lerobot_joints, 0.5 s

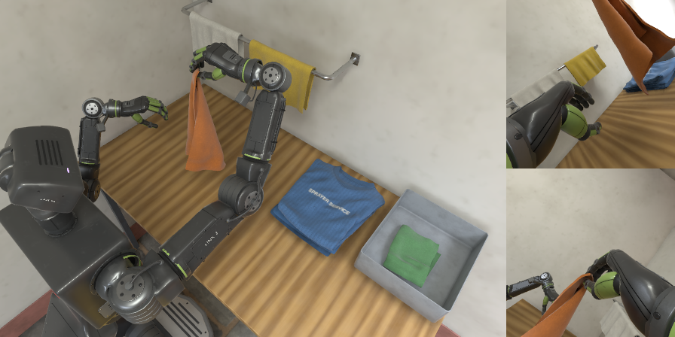R joints 94 2 -20 49 114 -87 -42, 494 47 1393, -16 75 -64, -15 62 77, 0, tips 19 44 122, 21 60 126, 4 55 124, -12 53 121, -27 55 109. L joints 21 25 29 113 76 -84 -32, 488 302 1075, 50 -41 -76, -60 47 -65, 40, tips 15 -20 124, 21 -74 125, 4 -74 125, -12 -74 122, -28 -76 109. Torso joints 435. Base. Camera 4 -577 1924, 48 43 -76, 66 -75 0
{"right_j1.pos": 93.7, "right_j2.pos": 2.5, "right_j3.pos": -20.3, "right_j4.pos": 48.9, "right_j5.pos": 113.5, "right_j6.pos": -87.0, "right_j7.pos": -42.0, "right_grip.pos": 0, "right_thumb_x.pos": 19.0, "right_thumb_y.pos": 43.9, "right_thumb_z.pos": 122.0, "right_index_x.pos": 21.0, "right_index_y.pos": 59.7, "right_index_z.pos": 125.6, "right_middle_x.pos": 4.0, "right_middle_y.pos": 55.5, "right_middle_z.pos": 123.8, "right_ring_x.pos": -12.3, "right_ring_y.pos": 53.2, "right_ring_z.pos": 121.4, "right_little_x.pos": -27.2, "right_little_y.pos": 55.5, "right_little_z.pos": 109.4, "left_j1.pos": 21.3, "left_j2.pos": 25.0, "left_j3.pos": 28.6, "left_j4.pos": 113.1, "left_j5.pos": 76.3, "left_j6.pos": -83.8, "left_j7.pos": -32.1, "left_grip.pos": 41, "left_thumb_x.pos": 15.3, "left_thumb_y.pos": -19.6, "left_thumb_z.pos": 124.0, "left_index_x.pos": 21.0, "left_index_y.pos": -74.1, "left_index_z.pos": 125.2, "left_middle_x.pos": 3.9, "left_middle_y.pos": -74.0, "left_middle_z.pos": 125.1, "left_ring_x.pos": -12.2, "left_ring_y.pos": -74.2, "left_ring_z.pos": 121.9, "left_little_x.pos": -27.6, "left_little_y.pos": -76.4, "left_little_z.pos": 109.4, "t1.pos": 434.8, "forward.pos": 0.0, "left.pos": 0.0, "turn_left.pos": 0.0}

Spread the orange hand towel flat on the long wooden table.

{"right_j1.pos": 93.4, "right_j2.pos": 3.0, "right_j3.pos": -20.6, "right_j4.pos": 50.1, "right_j5.pos": 112.6, "right_j6.pos": -85.7, "right_j7.pos": -40.9, "right_grip.pos": 0, "right_thumb_x.pos": 17.6, "right_thumb_y.pos": 55.8, "right_thumb_z.pos": 116.9, "right_index_x.pos": 20.5, "right_index_y.pos": 48.3, "right_index_z.pos": 121.4, "right_middle_x.pos": 4.4, "right_middle_y.pos": 54.2, "right_middle_z.pos": 122.6, "right_ring_x.pos": -12.3, "right_ring_y.pos": 53.1, "right_ring_z.pos": 121.4, "right_little_x.pos": -27.0, "right_little_y.pos": 55.5, "right_little_z.pos": 109.4, "left_j1.pos": 20.5, "left_j2.pos": 22.8, "left_j3.pos": 29.1, "left_j4.pos": 114.5, "left_j5.pos": 76.0, "left_j6.pos": -83.4, "left_j7.pos": -24.5, "left_grip.pos": 41, "left_thumb_x.pos": 15.4, "left_thumb_y.pos": -19.3, "left_thumb_z.pos": 124.0, "left_index_x.pos": 21.0, "left_index_y.pos": -74.1, "left_index_z.pos": 125.2, "left_middle_x.pos": 4.0, "left_middle_y.pos": -73.5, "left_middle_z.pos": 125.0, "left_ring_x.pos": -12.2, "left_ring_y.pos": -73.3, "left_ring_z.pos": 121.9, "left_little_x.pos": -27.6, "left_little_y.pos": -76.3, "left_little_z.pos": 109.4, "t1.pos": 434.8, "forward.pos": -0.1, "left.pos": -0.1, "turn_left.pos": 0.0}
